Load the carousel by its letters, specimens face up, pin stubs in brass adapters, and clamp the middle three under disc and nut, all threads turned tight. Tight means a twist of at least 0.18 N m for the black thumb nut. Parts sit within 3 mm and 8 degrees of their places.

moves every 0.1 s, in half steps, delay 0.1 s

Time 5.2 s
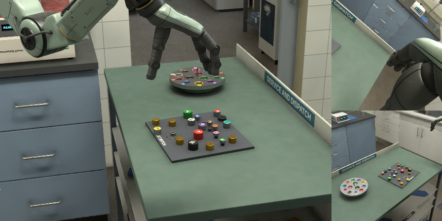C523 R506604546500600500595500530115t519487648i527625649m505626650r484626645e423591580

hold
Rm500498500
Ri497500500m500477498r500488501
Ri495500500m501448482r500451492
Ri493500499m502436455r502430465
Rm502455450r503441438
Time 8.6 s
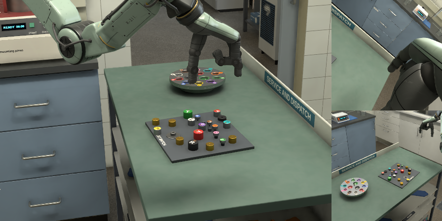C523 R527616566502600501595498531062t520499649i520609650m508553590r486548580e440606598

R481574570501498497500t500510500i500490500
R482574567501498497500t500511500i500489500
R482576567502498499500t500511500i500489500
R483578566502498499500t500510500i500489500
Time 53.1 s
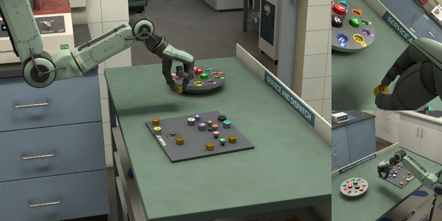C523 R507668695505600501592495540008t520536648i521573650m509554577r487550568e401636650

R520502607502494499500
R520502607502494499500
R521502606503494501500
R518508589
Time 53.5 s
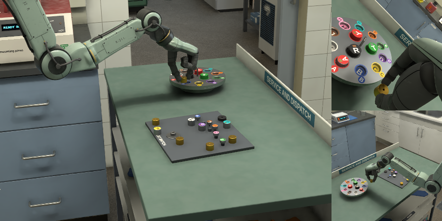C523 R512668719504600502590495544008t520536648i521573650m509554576r487552567e411632660

R512514566
R507514536
R503506512
hold
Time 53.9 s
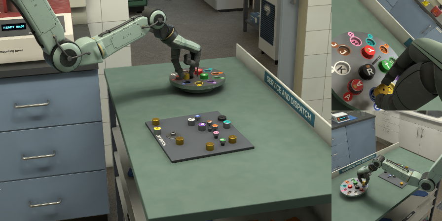C523 R513671728504600502590495544008t520536648i521573650m509554576r487552567e414630664

hold
hold
R500500500
hold
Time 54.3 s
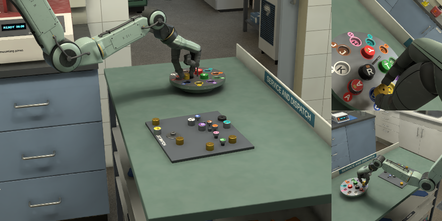C523 R514671728505600502590495544008t520536648i521573650m509554576r487552567e414630664

R500504500
R502510499
R502512499
R500512500
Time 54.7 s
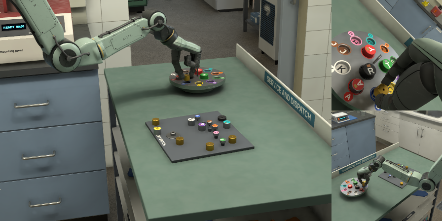C523 R514672728505600502590495544008t520536648i521573650m509554576r487552567e414630664

R500512500
R500510500
hold
hold
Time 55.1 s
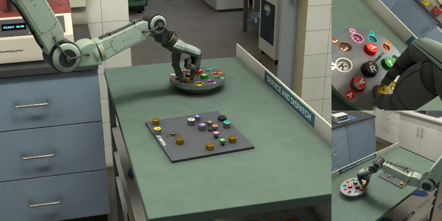C523 R514675728505600502590495544008t520536648i521573650m509554576r487552567e414630664

hold
Rt501506498i501494498
Rt500501500i500499500
Rt500499500i500501500
hold
Rt500499500i500501500
R500500500
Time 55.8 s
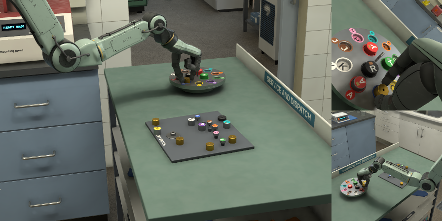C523 R514675728505600502590495544011t520534649i521575651m509554576r487552567e414630664

Rt500495500i499505500m500500501r500500501
Ri499507499m500500502r500498505
Rt500497500m500499508r500496508
Rt500501500m500499506r500497508
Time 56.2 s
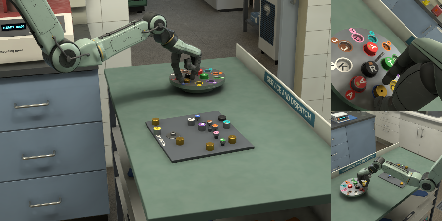C523 R514675728505600502590495544018t519529649i520580650m509554578r487551570e414630664

R499490498m499501506r500499507
R498470494m499501504
R491462472m499501504r500500503
R482472436i500499500
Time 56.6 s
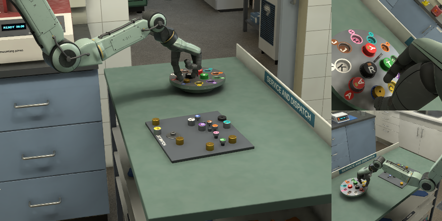C523 R514670727505600503590495544018t520531649i520582650m508553585r487549578e413631663

R471484409500500500500m500500502
R470490400500504500500m500500502
R472496399500506500500
R470500400498506501500m500499502
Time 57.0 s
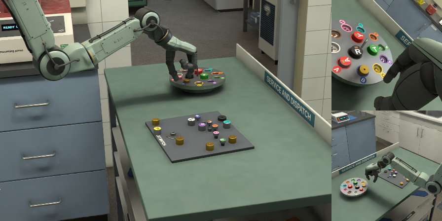C523 R508667707505600503590494542018t520531649i520582650m508553588r487548579e403635653

R470500400498506501500
R471500402498506501500
R472502399498506501500
R472502399498506501500
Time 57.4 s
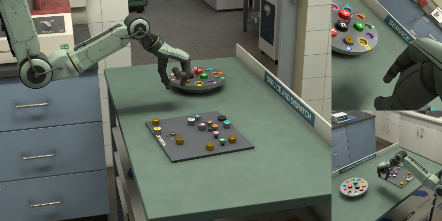C523 R501667685505600503592494538017t520531649i520582650m508552589r487548579e392637646

R470502400498506501500
R470504400498504501500
R470508400498504501500
R471512402498506501500
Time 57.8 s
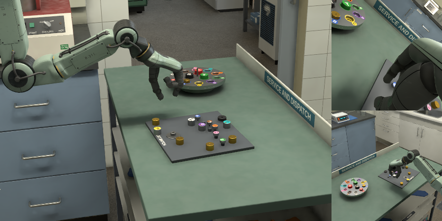C523 R495667663506600502594494535017t520531649i520582650m508552589r487548579e382638643

R472518403498508501500
R475526407498506501500
R481536427498504501500
R488544460
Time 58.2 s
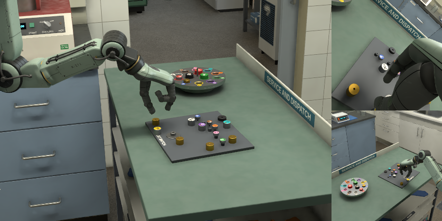C523 R489672642505600502595494531017t520531649i520582650m508552589r487548579e377638645

R495538484
R499518496
hold
hold
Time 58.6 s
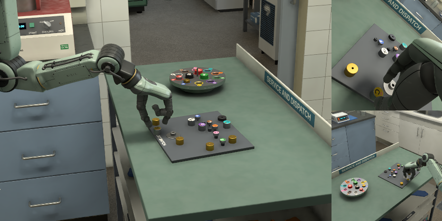C523 R488678639505600502595495530017t520531649i520582650m508552589r487548579e376638645

hold
R500510500
R500520500
R500522500
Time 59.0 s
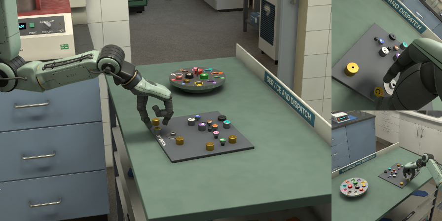C523 R488680639505600501595495530017t520531649i520582650m508552589r487548579e376638645

R500518500
R500512500
R500508500
hold
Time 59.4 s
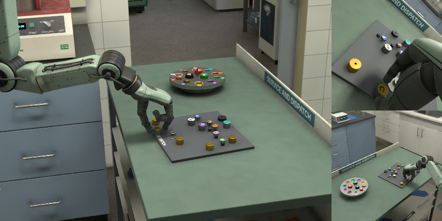C523 R488683639505600501595495530017t520531649i520582650m508552589r487548579e375637645

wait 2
Rt500503500i500498500
Rt500505500i500496500
hold
Rt500504500i500496500
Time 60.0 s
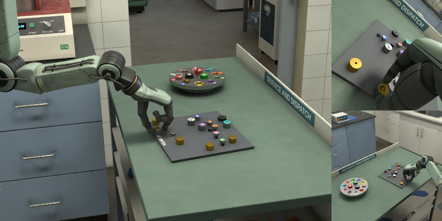C523 R488683639505600501595495530011t520535649i521579650m508552589r487548579e375637645

Rt500504500i500496500
Rt500504500i501496500
Rt500501500i500498500
Rt500505498i501494498m500500498r500500499
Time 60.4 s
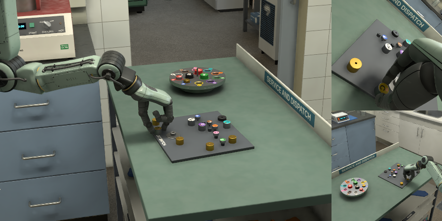C523 R488683639505600501595495530009t520537649i521577650m508552589r487548579e375637645

Rt501510497i501489497m500500496r500500496
Rt501512496i502488496
R501488502t501513497m500500496r500500496
R502466503m500500496r500500497
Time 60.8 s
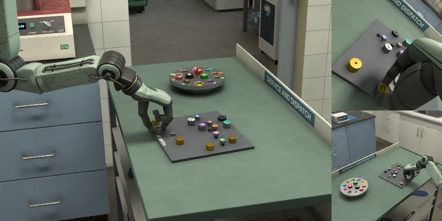C523 R488682639505600501595495530007t520538648i521575650m508553585r487549575e375638645

R509452521i501489497m500500496r500500497
R520446549m500500496r500501497
R531452573
R537466586500498500500m500500496r500501497
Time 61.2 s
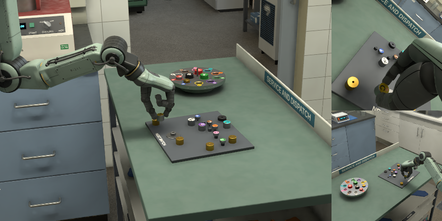C523 R491672646505600501595495530007t519538649i521575650m508553581r487549572e378638644

R540478591502496499500
R540486593502496499500m500501497r500501497
R541492595502496499500
R541494595502496499500
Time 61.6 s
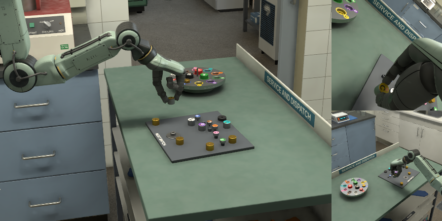C523 R501668669505600501594495533007t519538649i521576650m508554577r487550568e389637644

R540496593502496499500m500501499r500501499
R540498593502496499500
R541500595502496499500
R541500592502496499500
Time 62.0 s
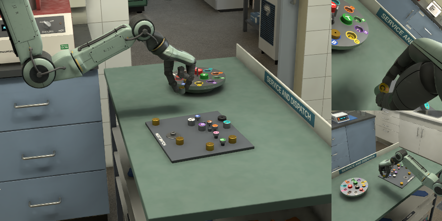C523 R510667690505600501593495535008t519538649i521576650m508555576r487551567e402635650

R541502592502496499500
R540502593502496499500
R540502593502496499500
R540502591502496499500
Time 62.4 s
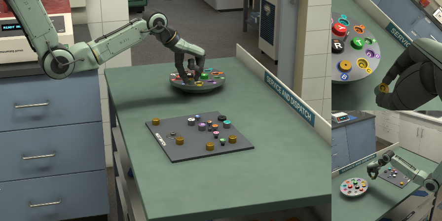C523 R519668712505600502592495538008t519538649i521576650m508555576r487551567e414631659

R534508578
R525514556
R513514530
R505506508
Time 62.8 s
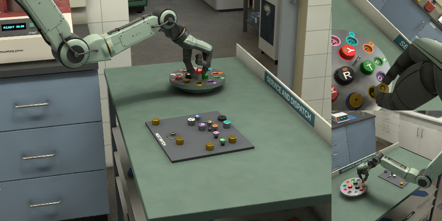C523 R524670725505600502592495539008t519538649i521576650m508555576r487551567e421627666

hold
hold
hold
hold
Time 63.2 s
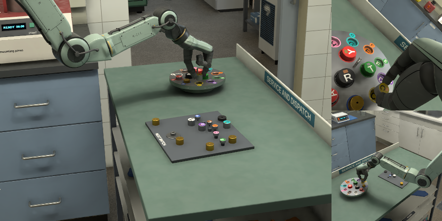C523 R524670725505600502592494539008t519538649i521576650m508555576r487551567e421627666

R499506498
R499512498t503512497
R499514498
R499512498
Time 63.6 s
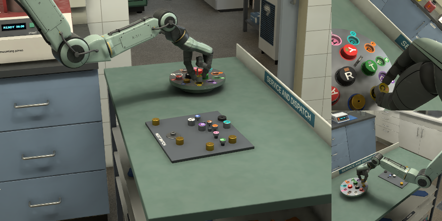C523 R524672725505600502592494539008t520538649i521576650m508555576r487551567e421627665

R500512500
R500512500
hold
hold
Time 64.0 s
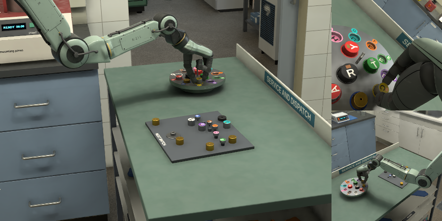C523 R524674724505600502592494539008t521538649i521575650m508555576r487551567e421627665

hold
hold
Rt500509498i501491498
Rt500503499i500497499
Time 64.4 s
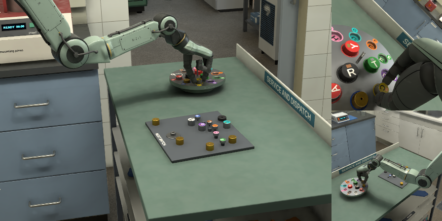C523 R524675725505600502592494539008t521538649i521576650m508555576r487551567e420627665

Rt500499500i500501500
hold
Rt501499500
Ri500501500
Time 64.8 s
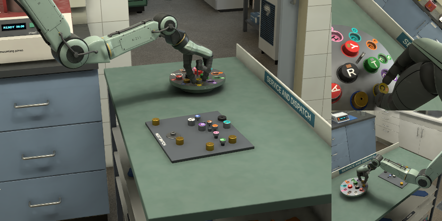C523 R524675725505600502592494539011t521536649i521577650m508555576r487551567e421627665

Rt500497500i499503500
Rt500496500i499504500
Rt500495500m500500502r500499502
Rt499497500i500501500m500499507r500499506
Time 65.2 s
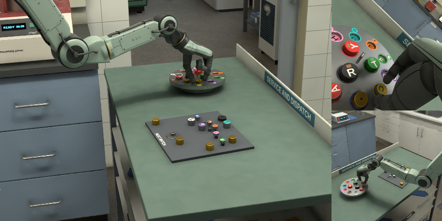C523 R524675725505600502592494539016t521532649i520581650m508555576r487551568e421627665

Rr500499506
Rm500499509r500499507
R500498500r500499506
R500490500m500499504r500499504
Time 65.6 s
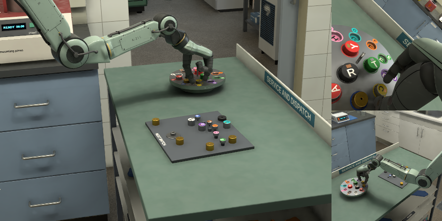C523 R524675725505600502592494539017t520531649i520581650m508553585r487550575e421627665

R499478498500502500500m500500502r500499503
R499470484500514500500m500500502
R499470469500528500500m500500502
R498478453498534501500
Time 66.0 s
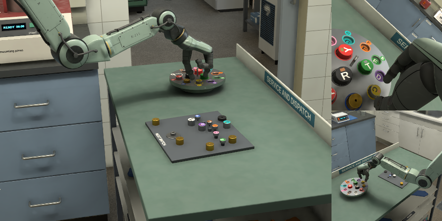C523 R524669721506600502596494528017t520531649i520581650m508552589r487548579e420628665

R498484442498534501500
R499490436498534501500
R499492433498534501500
R499496433500536500500
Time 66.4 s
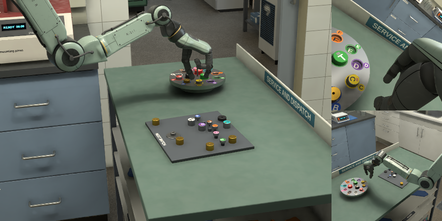C523 R524666707505600500600495503017t520531649i520581650m508552589r487548579e417630662

R498498435500536500500
R498498435498534501500
R499498433498534501500
R501500435498534501500
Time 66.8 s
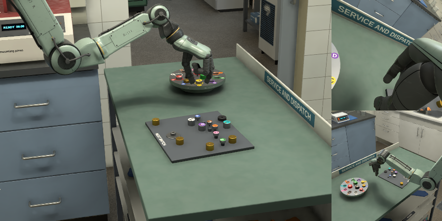C523 R524665693505600500597495476017t520531649i520581650m508552589r487548579e415631660

R499500436498536501500
R498500435498536501500
R498502435498534501500
R501502435498534501500
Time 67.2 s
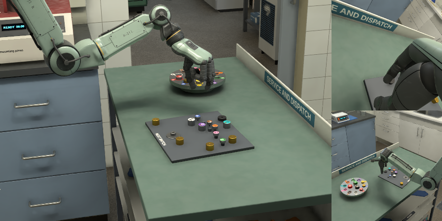C523 R523665678504600498587495451017t520531649i520581650m508552589r487548579e415631658

R501502435498534501500
R499504436498534501500
R498508435498534501500
R499510436497536499500
